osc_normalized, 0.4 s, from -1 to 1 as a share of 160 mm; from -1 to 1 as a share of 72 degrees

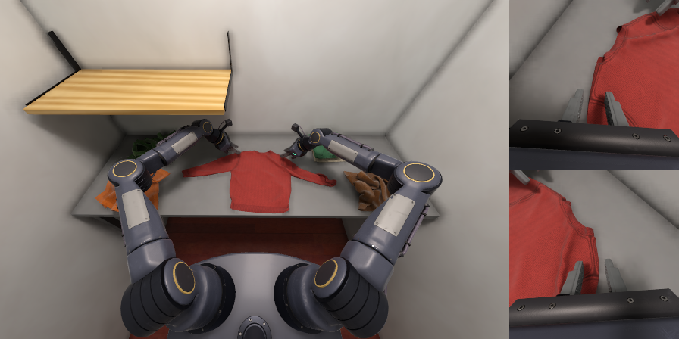R 641 -152 842, 36 50 -79, 82 -58 0, 32. L 667 90 842, 23 -57 -79, -93 -38 1, 33. Base. Head 0 52. Camera 50 -1 1469, 61 0 -79, 0 -100 0

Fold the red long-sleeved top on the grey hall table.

[0.006, 0.005, -0.001, 0.003, 0.001, 0.000, 0.41, 0.005, -0.003, -0.002, 0.002, -0.001, -0.003, 0.41, 0.000, 0.000, 0.000, 0.000, 0.000]
